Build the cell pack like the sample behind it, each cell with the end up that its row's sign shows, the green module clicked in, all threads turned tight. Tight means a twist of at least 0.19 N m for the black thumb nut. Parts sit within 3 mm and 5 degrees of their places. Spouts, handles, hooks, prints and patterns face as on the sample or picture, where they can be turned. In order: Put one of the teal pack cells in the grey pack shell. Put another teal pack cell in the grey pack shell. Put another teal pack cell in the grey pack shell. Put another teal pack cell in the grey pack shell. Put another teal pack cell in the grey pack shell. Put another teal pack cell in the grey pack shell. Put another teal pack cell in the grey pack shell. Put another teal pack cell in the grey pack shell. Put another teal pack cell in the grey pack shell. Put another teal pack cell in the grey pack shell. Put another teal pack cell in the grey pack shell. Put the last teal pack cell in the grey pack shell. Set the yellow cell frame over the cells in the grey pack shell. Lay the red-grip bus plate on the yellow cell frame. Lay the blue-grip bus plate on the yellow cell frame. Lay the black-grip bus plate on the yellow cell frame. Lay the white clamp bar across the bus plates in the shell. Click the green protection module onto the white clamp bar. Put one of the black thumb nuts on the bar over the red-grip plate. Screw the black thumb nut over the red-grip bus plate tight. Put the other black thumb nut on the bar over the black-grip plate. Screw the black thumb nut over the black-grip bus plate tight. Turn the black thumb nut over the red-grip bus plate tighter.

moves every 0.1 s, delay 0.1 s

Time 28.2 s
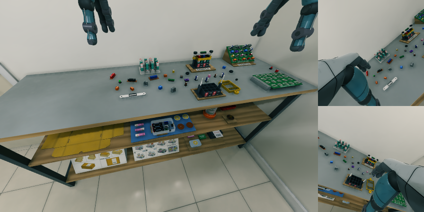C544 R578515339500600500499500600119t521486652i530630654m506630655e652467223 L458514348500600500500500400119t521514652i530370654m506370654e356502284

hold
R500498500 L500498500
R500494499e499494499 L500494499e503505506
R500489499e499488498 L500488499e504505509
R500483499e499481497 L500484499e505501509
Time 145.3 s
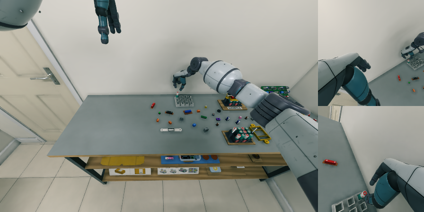C544 R539627439500600500432500574016t521533653i523584655m509554593e604571319 L458519367500600500500500400119t521514652i530370654m506370654e369531309

hold
hold
hold
R500505500
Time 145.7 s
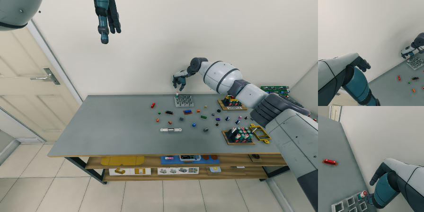C544 R539627439500600500433500574016t521533653i523584655m509554593e605572319 L458519367500600500500500400119t521514652i530370654m506370654e369531309

R500511500
R500518500
R500521500t500502500i500497500
R500520500t500505500i501494500
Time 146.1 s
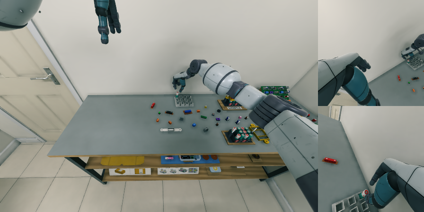C544 R539631439500600500433500574016t521533653i523584655m509554593e604574319 L458519367500600500500500400119t521514652i530370654m506370654e369531309

R500516500t500509500i501494500
R500507500t500509500i501494500
Rt500504500i501494500
hold
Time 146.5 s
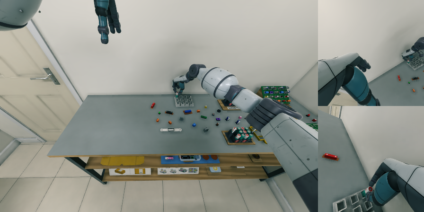C544 R539638439500600500433500574006t521540653i524578655m509554593e602577318 L458519367500600500500500400119t521514652i530370654m506370654e369531309

Rt501504499i501494498m500500499
Rt501511496i501489496m500499496
Rt502517494i502485494
R500499500i502486495m500500496
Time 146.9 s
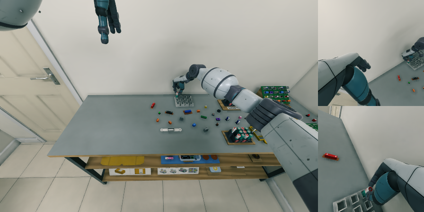C544 R539638439500600500433500574004t521540653i524575655m509554592e602577318 L458519367500600500500500400119t521514652i530370654m506370654e369531309

R500494500t502516495i503485495m500500496
R500487500m500500496
R501478499i502485495m500500496e507488501
R504471496500501500500
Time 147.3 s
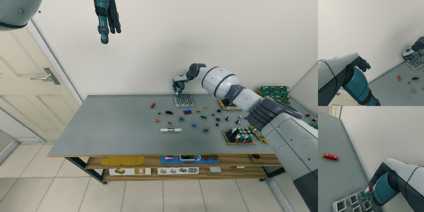C544 R539636439500600500433500574002t521542652i525574655m509554586e603576318 L458519367500600500500500400119t521514652i530370654m506370654e369531309

R511473487500503500500m500500496
R519482477500505500500
R527490468500507500500m500500496
R532493462500508501500
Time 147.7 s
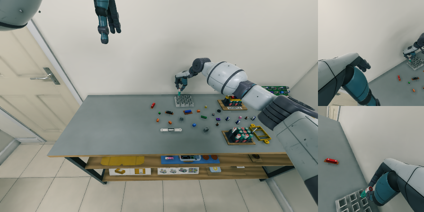C544 R543626434501600501436500577002t521542652i524574654m509554582e613572315 L458519367500600500500500400119t521514652i530370654m506370654e370531309

R535496457499509501500e549496463
R535496457499509501500m500502498e547493461
R535496457499509500500e543492460
R535497457499510500500e540492459
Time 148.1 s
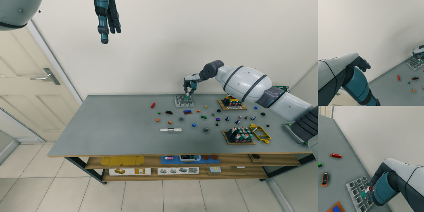C544 R556623417500600501446499584003t521542652i524574654m509555579e632570299 L458519367500600500500500400119t521514652i530370654m506370654e369531309

R535496457499510500500
R535497457499509500500
R536496458499509501500
R536497457499509501500
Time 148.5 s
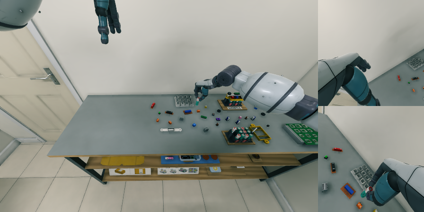C544 R571621399501600501458499591003t521542652i524574654m509556578e648566282 L458519367500600500500500400119t521514652i530370654m506370654e369531309

R535496457499509500500
R535496458499509500500
R535496458499510500500
R535496458499510500500
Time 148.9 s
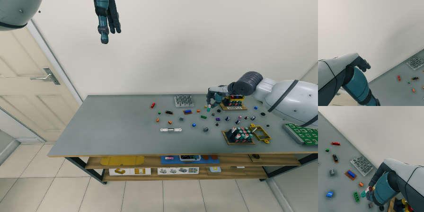C544 R585620381500600501471499596003t521542652i524574654m509556578e660560262 L458519367500600500500500400119t521514652i530370654m506370654e369531309

R535496457499509500500
R535496457499509500500
R535496457499509500500
R534497458499509500500
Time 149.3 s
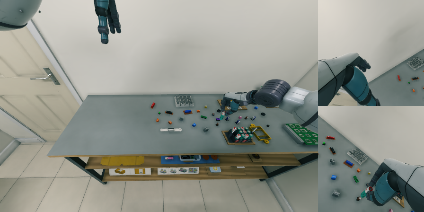C544 R600618363500600501484499599003t521542652i524574654m509556578e668549242 L458519367500600500500500400119t521514652i530370654m506370654e369531309

R531498462499509500500
R526499469499507500500
R518503479499505500500
R510506489
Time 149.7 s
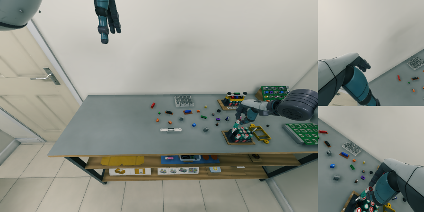C544 R613617347501600501496499600003t521542652i524574654m509556578e671536225 L458519367500600500500500400119t521514652i530370654m506370654e369531309

R503506496
hold
hold
hold
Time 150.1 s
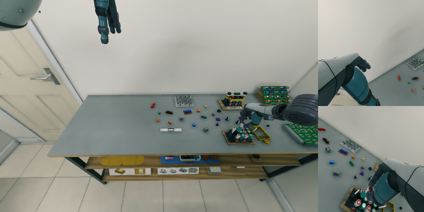C544 R615619344500600500498500600003t521542652i524574654m509556578e671534221 L458519367500600500500500400119t521514652i530370654m506370654e369531309

R500503499502500500500t503516496
R500507498503500501500
R500515497503500501500
R500522498
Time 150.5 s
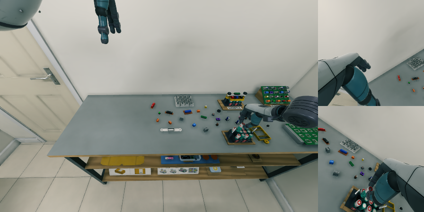C544 R615620344500600502498498600003t521542653i524574654m509556578e671533221 L458519367500600500500500400119t521514652i530370654m506370654e369531309

R500526499
R500525500t503512497i502489497
R500520500t501504499i501496499
R500514500t500499500i500501500
